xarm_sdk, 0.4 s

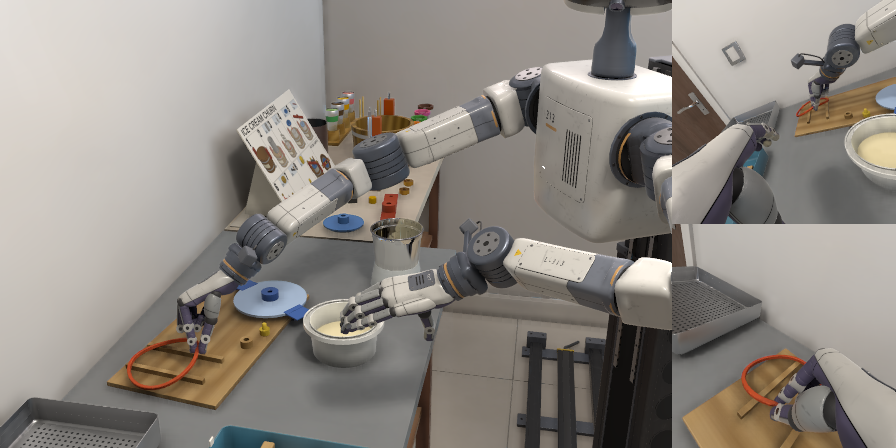R 804 -38 60, 17 35 -92, 97 -22 10, 0, tips 15 39 126, 16 53 126, 6 44 72, -10 40 64, -21 40 58. L 511 154 153, 25 -28 -93, -94 17 -30, 96, tips 15 24 117, 21 -117 118, 4 -117 119, -13 -118 115, -28 -115 95. Base. Camera 843 1175 799, -22 -89 -40, -97 25 -3
right.set_servo_cartesian([803.7, -38.0, 59.8, 173.9, -22.2, 79.7])
right.set_gripper_position(0)
right.move_thumb(14.7, 38.9, 126.2)
right.move_index(16.3, 52.8, 126.0)
right.move_middle(6.3, 43.5, 72.4)
right.move_ring(-9.8, 40.5, 64.0)
right.move_little(-21.0, 39.5, 58.0)
left.set_servo_cartesian([511.5, 153.5, 152.7, -161.8, -13.0, -104.2])
left.set_gripper_position(850)
left.move_thumb(15.2, 23.8, 117.1)
left.move_index(21.0, -116.9, 117.7)
left.move_middle(3.7, -117.4, 118.7)
left.move_ring(-12.8, -118.0, 114.9)
left.move_little(-27.8, -114.6, 94.6)
base.move(0.0, 0.0, 0.0)

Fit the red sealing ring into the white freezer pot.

right.set_servo_cartesian([816.9, -43.1, 141.6, 173.9, -22.2, 80.7])
right.move_thumb(15.7, 55.1, 121.3)
right.move_index(18.2, 39.3, 121.4)
right.move_middle(6.3, 43.5, 68.5)
right.move_ring(-9.8, 40.4, 60.0)
right.move_little(-20.0, 39.5, 55.0)
left.set_servo_cartesian([511.4, 153.7, 152.7, -161.7, -13.0, -104.2])
left.move_thumb(15.2, 23.8, 117.0)
left.move_index(20.7, -117.3, 117.8)
left.move_little(-27.8, -114.5, 94.7)
